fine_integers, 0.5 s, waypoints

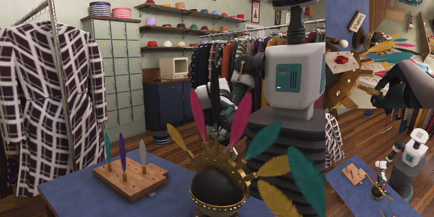R 494 -75 281, 86 -8 -50, 9 100 0, 1, tips 16 34 124, 17 56 126, 7 45 64, -10 42 57, -22 41 52. Base. Camera 1055 232 506, -72 -67 -21, -67 74 -5
49426,-7489,28134,979,20942,-569,125,1644,3424,12417,1671,5642,12561,666,4455,6438,-984,4190,5737,-2167,4079,5233,0,0,0

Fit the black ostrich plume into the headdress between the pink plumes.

49493,-7369,27817,719,20574,-791,0,1748,4095,12226,1683,4967,12356,662,4405,6454,-997,4123,5784,-2134,4080,5230,2,13,0
